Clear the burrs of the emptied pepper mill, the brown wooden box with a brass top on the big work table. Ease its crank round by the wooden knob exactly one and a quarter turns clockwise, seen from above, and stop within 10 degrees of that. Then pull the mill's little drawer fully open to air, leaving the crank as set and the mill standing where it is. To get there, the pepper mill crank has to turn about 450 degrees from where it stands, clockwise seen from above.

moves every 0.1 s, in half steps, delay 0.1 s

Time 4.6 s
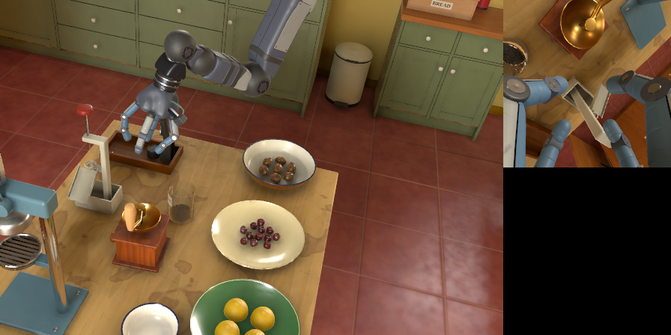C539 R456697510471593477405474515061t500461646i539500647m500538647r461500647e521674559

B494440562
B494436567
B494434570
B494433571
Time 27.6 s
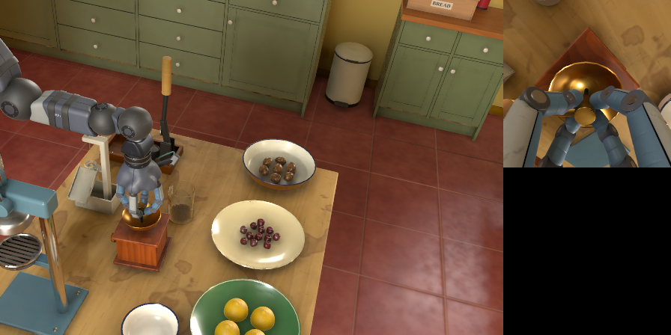C539 R459728485503600501485501401015t500482646i515501645m500514644r484500646e393668501

R500500500
hold
hold
R500498500
R500500500
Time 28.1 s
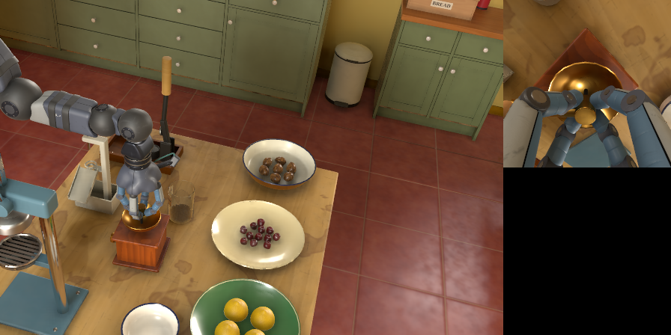C539 R459729485503600501485501401015t500483646i515501645m500514644r484501646e393668501

Ri470498479m499471480r534497474
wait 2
R499504502t500514493i483499491m500484491r519498489
Rt500501500i499500500m500499500r501500500
Rt500499500i501500500m500501500r499500500
hold
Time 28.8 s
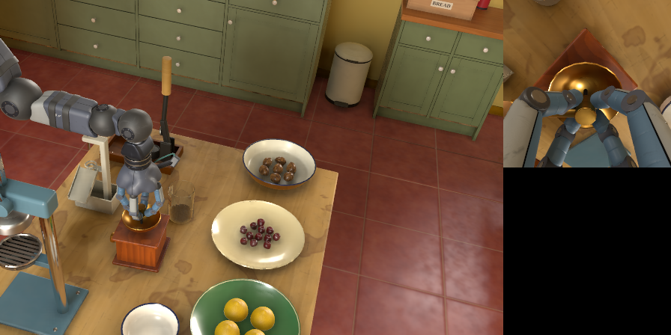C539 R459729485503600501485501401018t500482646i516501645m500515645r482501646e393668501

Rt500499499i501500499m500500499r500500499
hold
Rt500495500i505499500m500505500r496499500
Rt500490500i512499501m500512501r489499500
Rt500489501i513499502m500517502r486499501
R500500500t500494501m500511502r491500501
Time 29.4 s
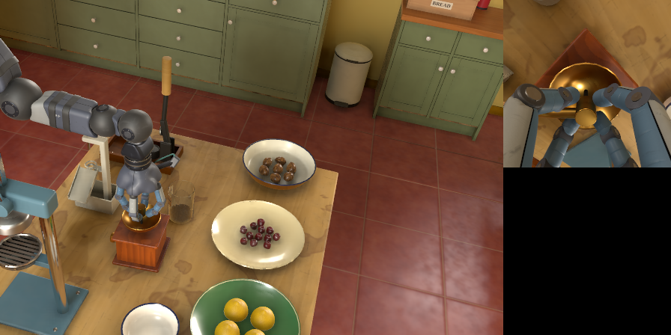C539 R459730485503600501485501401028t500476646i521500645m500520645r478500646e393668501

Rm500505501
hold
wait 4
R500498500
R500494500
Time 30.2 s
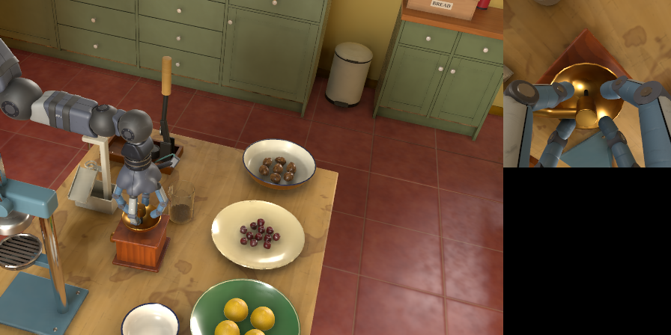C539 R459730485503600501485501401045t500470647i530500646m500531646r469500647e393668501

R500486500
R500474500
R500460500499500496500
R500446500497500491500
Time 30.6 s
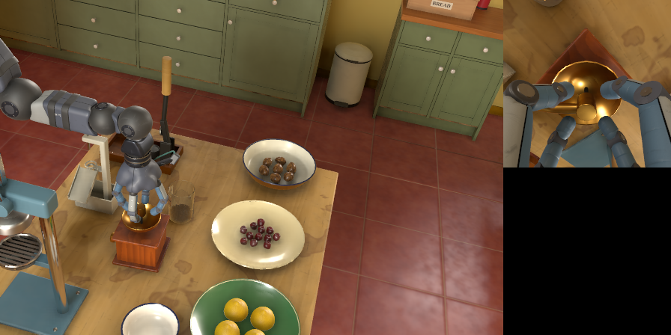C539 R459727486503600501485501401045t500470647i530500646m500531646r469500647e392668501

R497438501496500486500
R498434499496500482500
R497436501494496481500
R496434505494490481500
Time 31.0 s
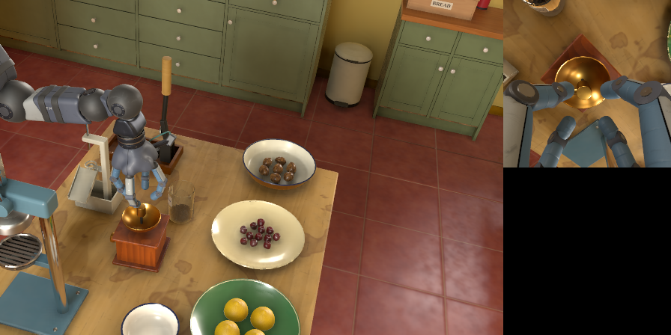C539 R459714486513599498485500401045t500470647i530500646m500531646r469500647e388670502

R490440518493484483500
R481454532491478482500
R473472544490474484500
R468488553492474487500
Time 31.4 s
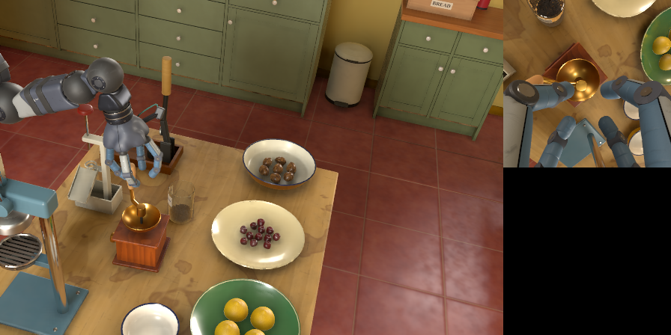C539 R457701489527596495496496400045t500470647i530500646m500531646r469500647e383673504

R470506553494474492500
R474526546495474496500
R484544530496478499500
R493556515496482501500
